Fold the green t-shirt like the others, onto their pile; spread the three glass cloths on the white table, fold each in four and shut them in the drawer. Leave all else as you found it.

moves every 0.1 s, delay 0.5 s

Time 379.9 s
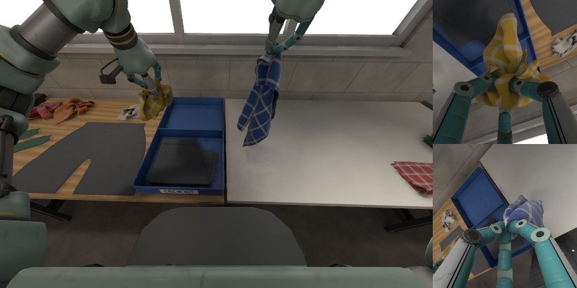C549 R535528356496587550530549418000t500494648i510506648m496503648e591489287 L449558361500593537400500500010t500512645i512494645m487493645e391535309 E500549

B501429500
B501430500
B500432500
B500433499
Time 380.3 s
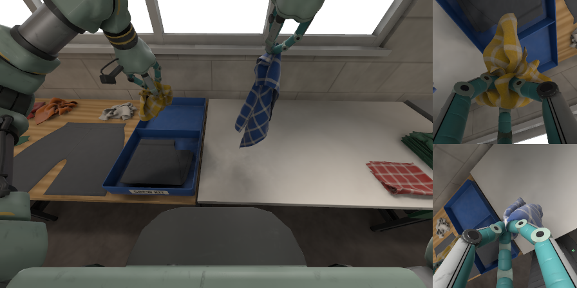C549 R535528356496587550530548418000t500494648i510506648m496503648e595489287 L449558361500593537400500500010t500512645i512494645m487493645e395536308 E500549

B500435499
B500438500
B500441500
B501443500
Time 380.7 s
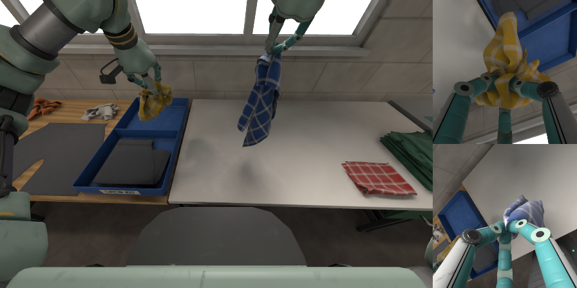C549 R535528356496587550530549418000t500494648i510506648m496503648e591489287 L449558361500593537400500500010t500512645i512494645m487493645e391536309 E500549

B501446500
B500449500
B500453499
B500457500
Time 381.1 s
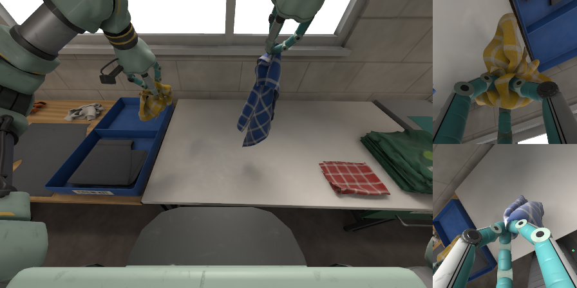C549 R535528356496587550530549418000t500494648i510506648m496503648e591489287 L449558361499593537400499500010t500512645i512494645m487493645e391535308 E500549

B500461500
B500465500
B500469500
B500473500
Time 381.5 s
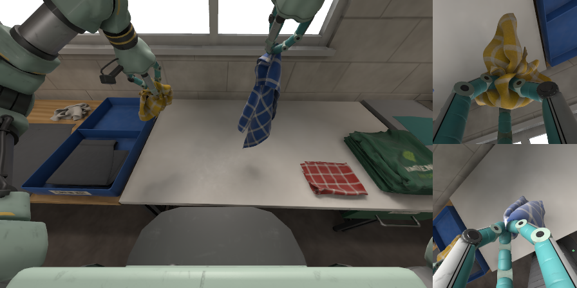C549 R535528356496587550530548418000t500494648i510506648m496503648e592489287 L449558361499593537400499500010t500512645i512494645m487493645e392536308 E500549

B500477500
B500482500
B500487500
B500492500
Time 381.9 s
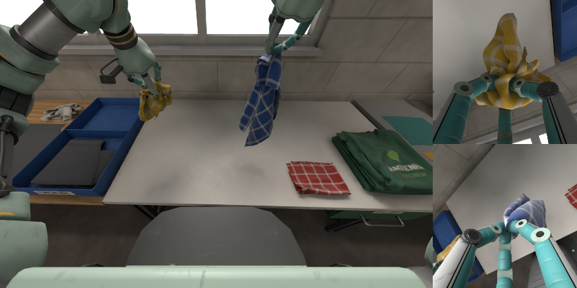C549 R535528356496587550530549418000t500494648i510506648m496503648e593490287 L449557361499593537400499500010t500512645i512494645m487493645e392535309 E500549

B500496500
hold
hold
hold
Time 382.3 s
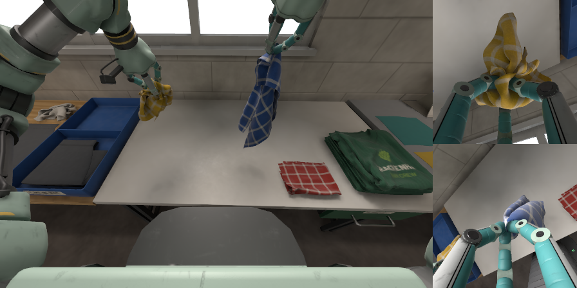C549 R535528356496587550530549418000t500494648i510506648m496503648e594490287 L449558361499593537400499500010t500512645i512494645m487493645e393536308 E500549

hold
hold
hold
hold
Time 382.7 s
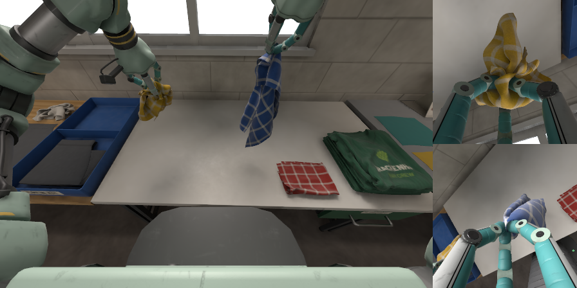C549 R535528356496587550530549418000t500494648i510506648m496503648e595489287 L449558361500593537400500500010t500512645i512494645m487493645e395536309 E500549

hold
hold
hold
hold
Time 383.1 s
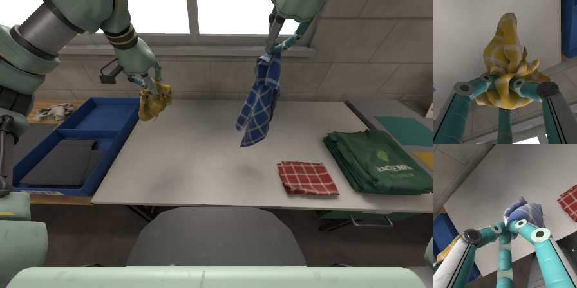C549 R535528356496587550530548418000t500494648i510506648m496503648e595489287 L449558361500593537400500500010t500512645i512494645m487493645e395536308 E500549

hold
hold
hold
hold
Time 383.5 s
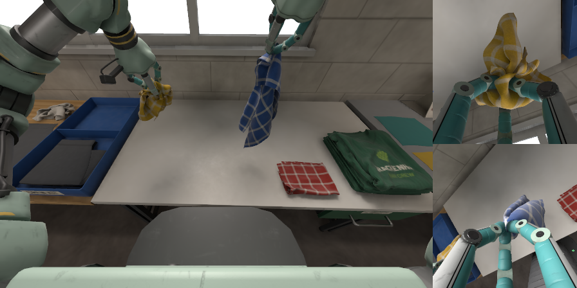C549 R535528356496587550530548418000t500494648i510506648m496503648e595489287 L449558361500593537400500500010t500512645i512494645m487493645e395536309 E500549

hold
hold
hold
hold
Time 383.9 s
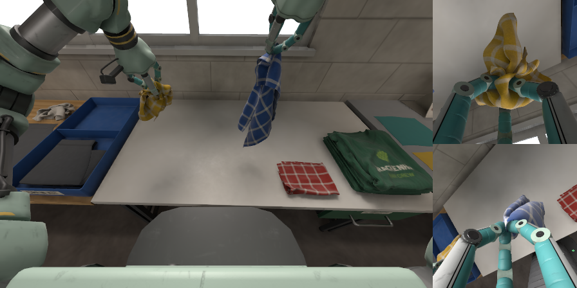C549 R535528356496587550530549418000t500494648i510506648m496503648e595489287 L449558361500593537400500500010t500512645i512494645m487493645e395536309 E500549

hold
hold
hold
hold
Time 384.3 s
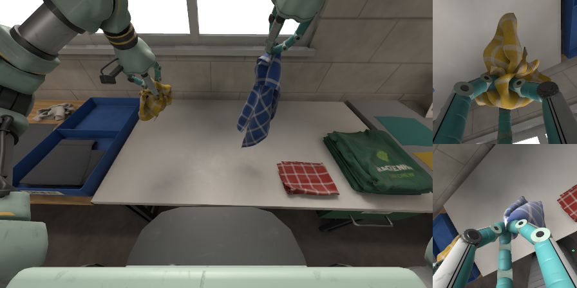C549 R535528356496587550530548418000t500494648i510506648m496503648e595489287 L449558361500593537400500500010t500512645i512494645m487493645e395536309 E500549

hold
hold
hold
hold
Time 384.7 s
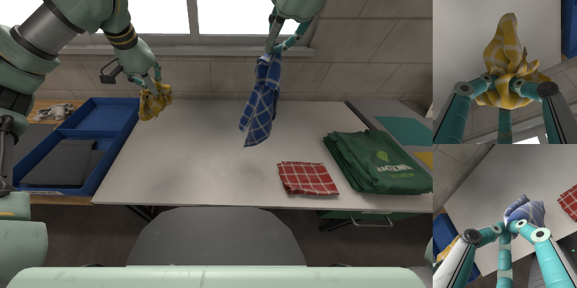C549 R535528356496587550530548418000t500494648i510506648m496503648e595489287 L449558361500593537400500500010t500512645i512494645m487493645e395536309 E500549

hold
hold
hold
hold
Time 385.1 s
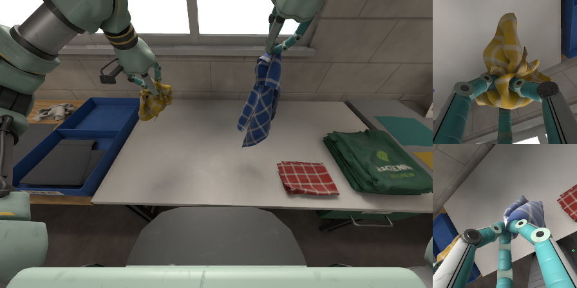C549 R535528356496587550530548418000t500494648i510506648m496503648e595489287 L449558361500593537400500500010t500512645i512494645m487493645e395536309 E500549

hold
hold
L495502496
L489507493499500500500
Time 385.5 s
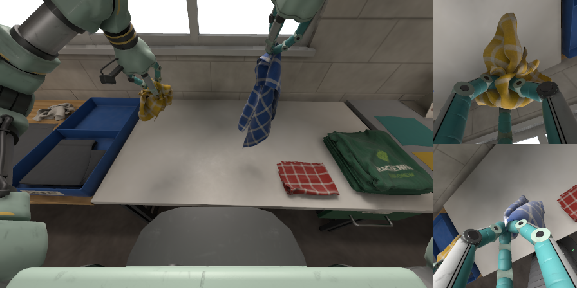C549 R535528356496587550530548418000t500494648i510506648m496503648e595489287 L449558361500593537400500500010t500512645i512494645m487493645e395536309 E500549

L480514488
L473519485498500500500
L470522483498501500500
L468523482497501500500
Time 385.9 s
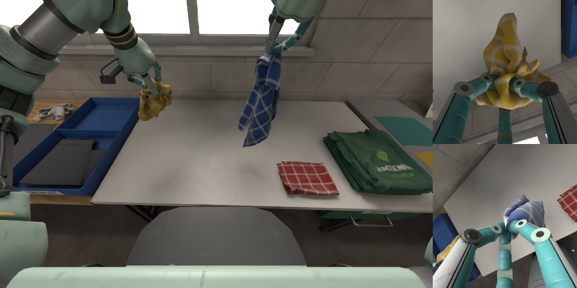C549 R535528356496587550530548418000t500494648i510506648m496503648e595489287 L449558361500593537400500500010t500512645i512494645m487493645e395536309 E500549

L468524482497501500500
L469525482497500500500
L470525482497500500500e477526479
L470525482496500500500
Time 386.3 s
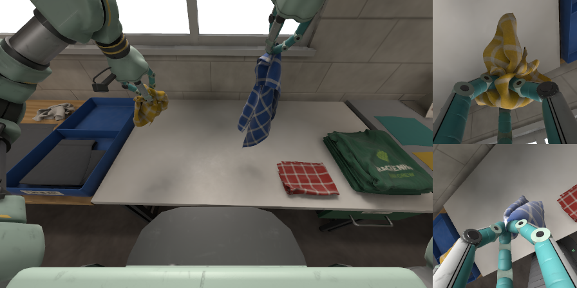C549 R535528356496587550530549418000t500494648i510506648m496503648e595489287 L442563357499593536400499500010t500512645i512494645m487493645e390539305 E500549

L470526483496501500500
L471528483496501500500
L473529483496501500500
L474530482496501500500
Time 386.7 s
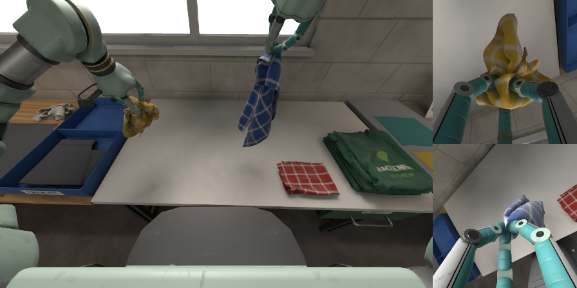C549 R535528356496587550530548418000t500494648i510506648m496503648e595490287 L432571352500594533400500501010t500512645i512494645m487493645e381545298 E500549

L476531483496500500500
L478533483496500501500
L480534483496500501500
L481534483495500501500
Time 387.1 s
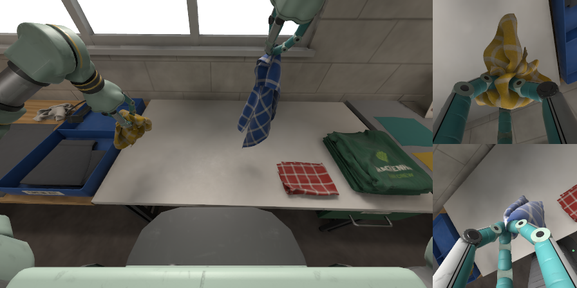C549 R535528356496587550530549418000t500494648i510506648m496503648e595490288 L421582346501596528400500502010t500512645i512494645m487493645e372555288 E500549

L482535483495500500500
L483536484494500500500e493519482
L487538487494500500500
L490539491494500500500
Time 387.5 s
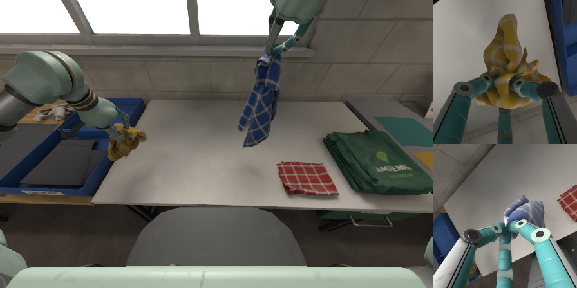C548 R535528356496587550530549418000t500494648i510506648m496503648e596490288 L414591342501597524400500502010t500512645i512494645m487493645e368559282 E500549

L495540498495500500500
L498540505495500500500
L501538513495500501500
L502536519496500501500
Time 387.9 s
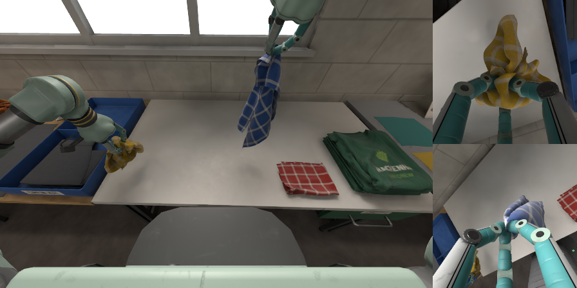C548 R535528356496587550530548418000t500494648i510506648m496503648e595490288 L408603336500598518400500502010t500512645i512494645m487493645e365564275 E500549

L502534524496500501500
L501533527496500500500
L501531529496500500500
L502530531496500500500
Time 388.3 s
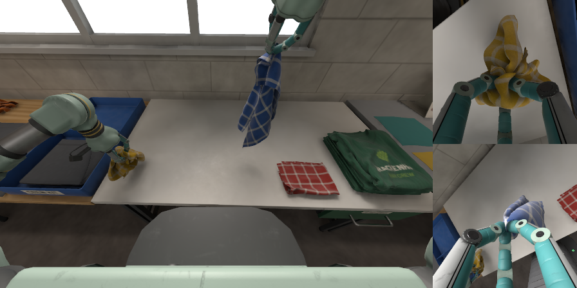C548 R535527356496587550530548418000t500494648i510506648m496503648e595490288 L406616336501599512400500502010t500512645i512494645m487493645e365570273 E500549

L502527532496500501500
L502525534496500501500
L502521536497500501500
L502518537498500501500
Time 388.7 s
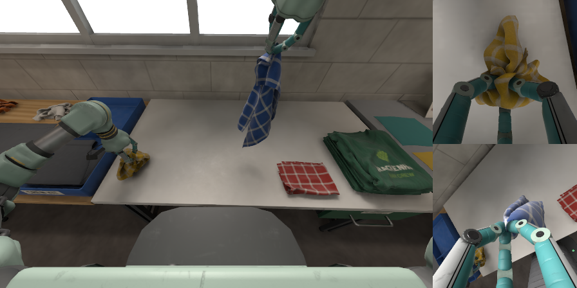C549 R535527356496587550530548418000t500494648i510506648m496503648e595489288 L406629345500600506400500502010t500512645i512494645m487493645e372579281 E500549

L502513533
L502508526
L502503516
hold
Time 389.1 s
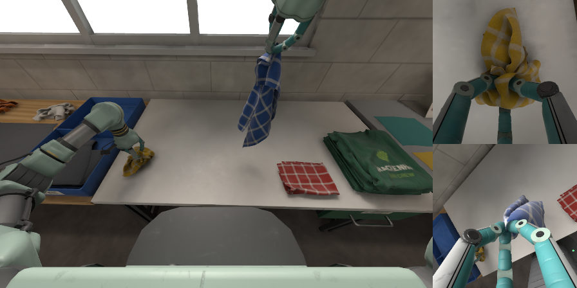C549 R535527356496587550530548418000t500494648i510506648m496503648e595489287 L406637355500600501400500502010t500512645i512494645m488493645e378583287 E500549

hold
hold
hold
hold
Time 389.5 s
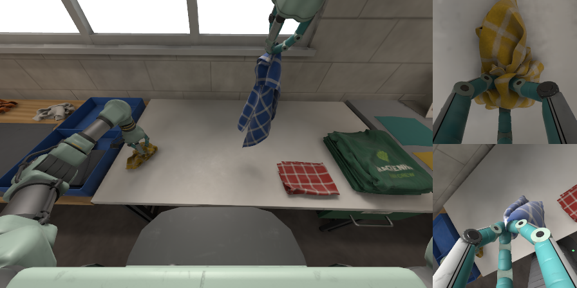C549 R535528356496587550530548418000t500494648i510506648m496503648e595489287 L407642365500600500400500502010t500512645i512494645m488493645e388586296 E500549

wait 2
L500499499
Lm522513485
Lt500492494i486507490m513507491
Lt500512500i506496499m494497499
Lt500525502i520488501m480489502
Lt500527502i523486502m478487502
Li520487501m481488502
Lt500506500i508494500m492495500
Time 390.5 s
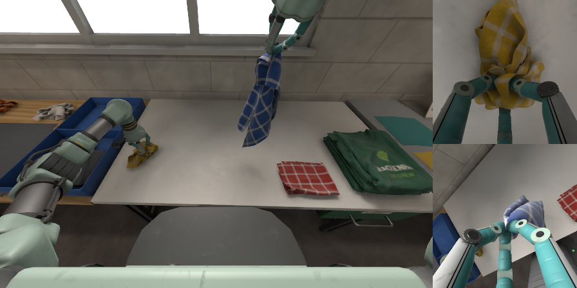C549 R535527356496587550530548418000t500494648i510506648m496503648e595489287 L407642367499600500400499502010t500512645i512494645m488493645e390586298 E500549

Li502499500m498499500
Li498501500m502502500
Lt500492498i489507497m511507497
Lt500485496i481511494m519511494
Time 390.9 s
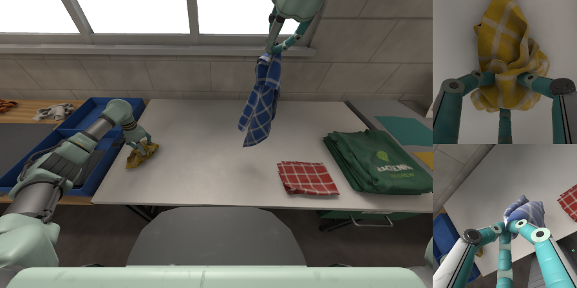C549 R535527356496587550530548418000t500494648i510506648m496503648e595489287 L407642367499600500400499502047t500533647i527485646m473485646e390586298 E500549

hold
Lt500493499i492504499m508504499
Lt500498501i499500502m501500502
Lt500500502i502498503m498499503
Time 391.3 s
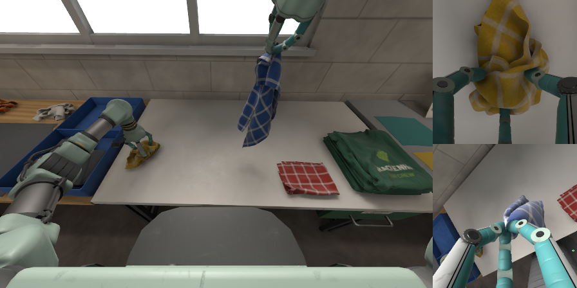C549 R535527356496587550530548418000t500494648i510506648m496503648e595489287 L407642367499600500400499502062t500539646i534480646m466481646e390586298 E500549

Li502499502m498499502
hold
Lt500500501i502499501m499499501
L501498499t500501501m499499501
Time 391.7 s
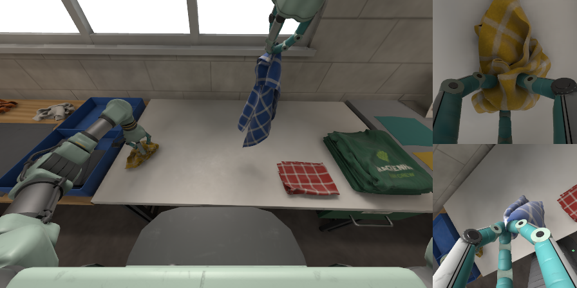C549 R535527356496587550530548418000t500494648i510506648m496503648e595489287 L407642367499600500400499502029t500526643i518489642m482490642e390586298 E500549

L501497499i502499501
L501495499
L501494499m499500501
L501494499
L501494499
L501494499
hold
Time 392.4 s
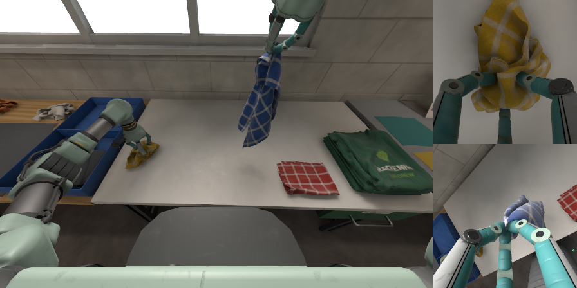C549 R535527356496587550530548418000t500494648i510506648m496503648e595489287 L407642367499600500400499502035t500527646i522487645m479488646e390586298 E500549

L500496499
hold
hold
hold
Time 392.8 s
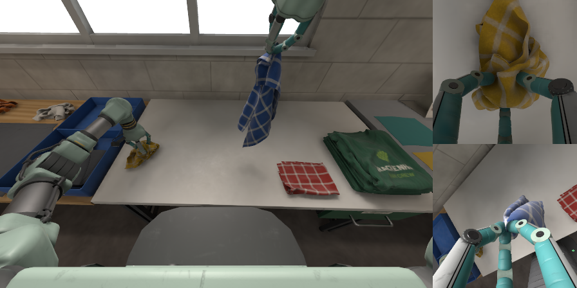C549 R535527356496587550530548418000t500494648i510506648m496503648e595489287 L407641367499600500400499502036t500527646i522487646m478487647e390585298 E500549

L501492498
L501486498
L501476498
L501469498500501499500
L503464498500504497500e498486504
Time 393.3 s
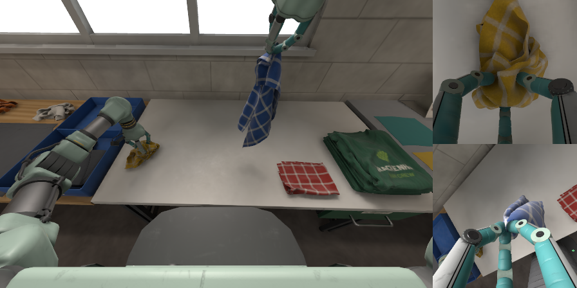C549 R535527356496587550530548418000t500494648i510506648m496503648e595489287 L407640367499600500400499502036t500527646i522487646m478488647e389585298 E500549

L505463497500509494500
L511465496501512492500t500504501i504497501m496497500
L515467495501514491500t500512501i511493501m488493500
L519468494501514491500
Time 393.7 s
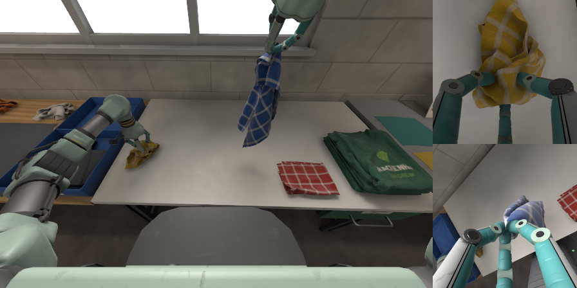C549 R535527356496587550530548418000t500494648i510506648m496503648e595489287 L407637367499600500400499502036t500527646i522487646m478488647e389583298 E500549

L520469493501513491500t500508500i508496500
L518473494501510493500m497498500
L515479495500508494500
L510487496
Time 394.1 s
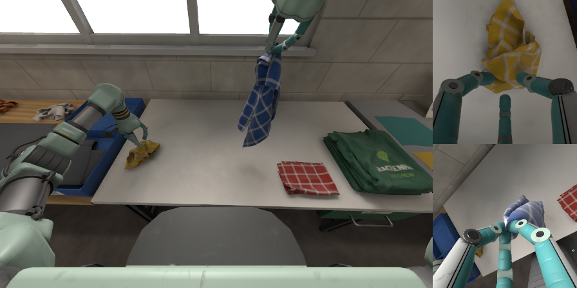C549 R535527356496587550530549418000t500494648i510506648m496503648e595489287 L408626366505600500401505510037t500528646i523487646m477487647e387579299 E500549

hold
hold
hold
hold
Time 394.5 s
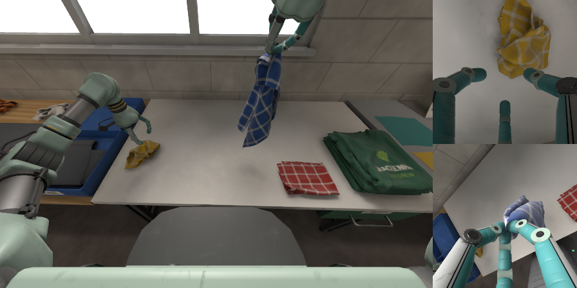C549 R535528356496587550530548418000t500494648i510506648m496503648e595489287 L414617365514599500404514524061t500539647i533481647m466481647e385575299 E500549

L507495498499498497500t500495500i496502500m504503500
L515493497498496494500
L526490495496493489500t500495500i496502500m504502500
L534489493495490486500t500496499i496503499m505502499
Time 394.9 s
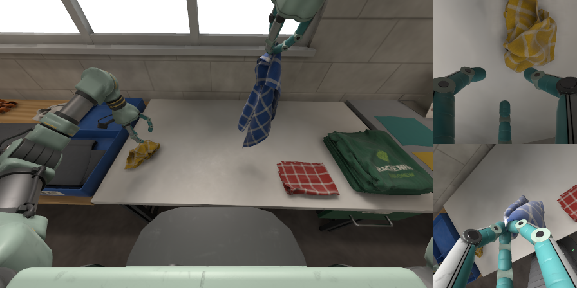C549 R535528356496587550530548418000t500494648i510506648m496503648e595489287 L417614364517598499406517528062t500539647i534481647m466481647e385574299 E500549

L540489492494489483500t500490497i487507496m513507496
L542490492493488482500t500499500i499500500m501500500
L543491493493488481500t500503501m497498501
L544492493493488481500
L544494494494488482500i503499501e509519501
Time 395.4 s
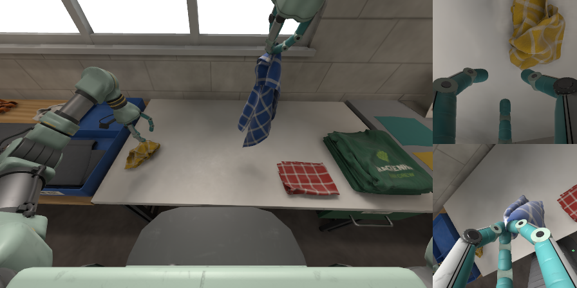C549 R535528356496587550530548418000t500494648i510506648m496503648e595489287 L421613364523597498406523524053t500534647i530482647m470483647e385573300 E500549

L545495494493488482500
L546496495493488481500
L547497495493488481500
L549499496493489482500
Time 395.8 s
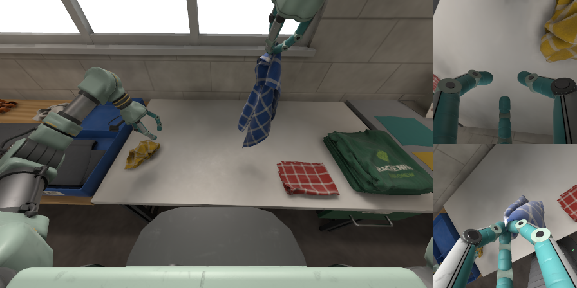C549 R535528356496587550530548418000t500494648i510506648m496503648e595489287 L434610361541591496410542510044t500531646i526485646m475485646e386574300 E500549

L553501496492491484500
L556503497492492485500
L559505498492493486500
L560508498492494487500
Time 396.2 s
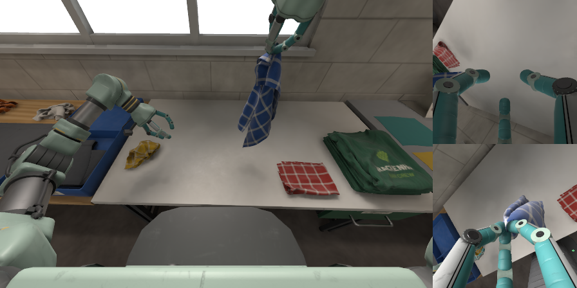C549 R535528356496587550530548418000t500494648i510506648m496503648e595489287 L449608360559580496420559494050t500533647i529484647m472483646e388580299 E500549

L560510498492495488500
L560511498492495488500
L559512498491494487500
L558513497490493486500
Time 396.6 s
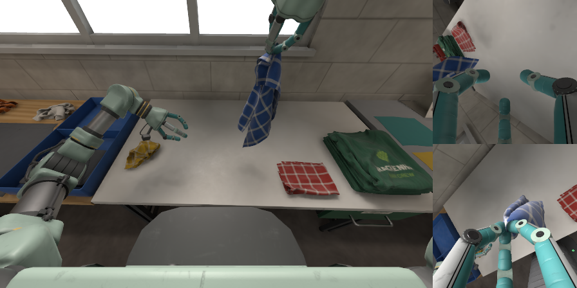C549 R535528356496587550530548418000t500494648i510506648m496503648e595489287 L466608359574567497433572480050t500533647i529484647m472483646e393588300 E500549

L556514497490493485500
L554514497491494487500e542531496
L551514498492495489500e542527496
L544513498494496492500
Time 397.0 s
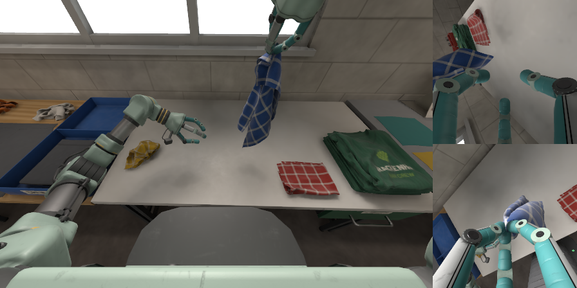C549 R535528356496587550530548418000t500494648i510506648m496503648e595489287 L485611359583556496446578469050t500533647i529484647m472483646e403596302 E500549

L535512498496497494500
L522507498
hold
hold
